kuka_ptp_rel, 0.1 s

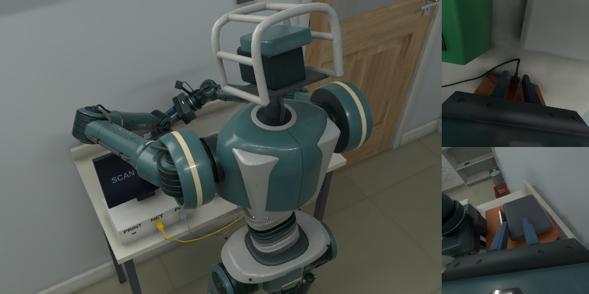R joints 61 9 -74 55 -65 42 -67, 574 113 145, 12 87 -48, 99 -13 0, 30. L joints 88 30 -122 91 -95 55 -115, 466 151 46, 4 -1 -100, -1 100 -1, 30. Torso joints 484. Base. Camera -645 434 1182, 67 -30 -68, -42 -91 -2

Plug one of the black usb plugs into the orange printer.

R: PTP_REL {A1 0.23, A2 0.58, A3 0.02, A4 1.06, A5 -0.07, A6 -0.13, A7 0.62}
L: PTP_REL {A1 0.92, A2 0.51, A3 0.27, A4 1.07, A5 0.30, A6 0.72, A7 0.21}
